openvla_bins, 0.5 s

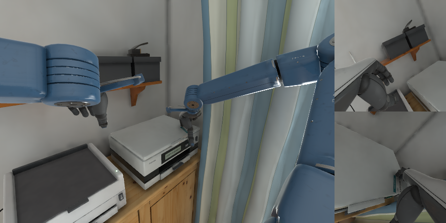R 111 139 830, 11 95 30, -7 -30 95, 136, tips 22 -53 149, 30 185 147, 6 186 148, -18 186 143, -44 180 115. L -220 15 497, -10 64 76, 52 68 -51, 40, tips 21 -36 177, 30 -97 178, 6 -97 178, -18 -98 173, -39 -101 155. Camera 587, 0 -94 -33

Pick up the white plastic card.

133 136 105 127 128 128 255 128 128 128 128 128 128 128 128 128 128 128 128 128 128 128 128 128 127 128 128 128 76 128 128 128 128 128 128 128 128 128 128 128 128 128 128 128
